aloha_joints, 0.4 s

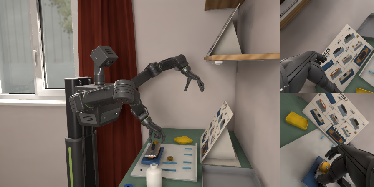R joints 107 12 -118 125 50 -71 113, 406 39 71, 2 0 -100, 97 24 2, 53, tips 12 6 105, 20 71 105, 5 71 105, -8 33 55, -18 33 50. L joints 139 52 -119 95 96 -70 40, 559 271 343, 0 0 -100, -100 0 0, 81, tips 13 10 103, 18 -89 104, 3 -90 105, -11 -90 102, -24 -88 86. Torso joints 673. Base. Camera 939 -1207 527, -45 88 -13, 89 45 -2
[2.427, 0.907, -2.078, 1.659, 1.676, -1.222, 0.701, 1.00, 0.013, 0.010, 0.103, 0.018, -0.089, 0.104, 0.003, -0.090, 0.105, -0.011, -0.090, 0.102, -0.024, -0.088, 0.086, 1.867, 0.207, -2.057, 2.190, 0.868, -1.236, 1.967, 0.65, 0.012, 0.006, 0.105, 0.020, 0.071, 0.105, 0.005, 0.071, 0.105, -0.008, 0.033, 0.055, -0.018, 0.033, 0.050, 0.673, 0.000, 0.000, 0.000]

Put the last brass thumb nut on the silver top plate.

[2.427, 0.907, -2.078, 1.659, 1.675, -1.222, 0.701, 1.00, 0.013, 0.010, 0.103, 0.018, -0.089, 0.104, 0.003, -0.090, 0.105, -0.011, -0.090, 0.102, -0.024, -0.088, 0.086, 1.868, 0.220, -2.060, 2.216, 0.857, -1.246, 1.980, 0.64, 0.013, 0.007, 0.105, 0.020, 0.071, 0.105, 0.005, 0.071, 0.105, -0.008, 0.033, 0.055, -0.018, 0.033, 0.050, 0.673, 0.000, 0.000, 0.000]
